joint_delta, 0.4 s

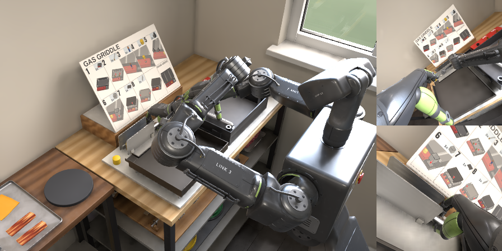R joints 90 10 -116 56 50 -41 77, 723 -67 911, 25 -1 -97, 97 1 25, 16, tips 14 31 124, 23 62 126, 6 62 125, -10 42 57, -21 40 52. L joints 115 22 -79 109 82 -100 85, 427 18 1186, 0 0 -100, -100 0 0, 96, tips 15 12 123, 21 -106 124, 4 -106 125, -13 -107 122, -28 -104 102. Torso joints 430. Base. Camera -95 836 1929, 44 -63 -64, -80 -59 2

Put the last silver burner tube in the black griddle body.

R538526495538529491485485t502522492i498489496m499491497r500500500l500500500 L498500502500499498500500 B500500500
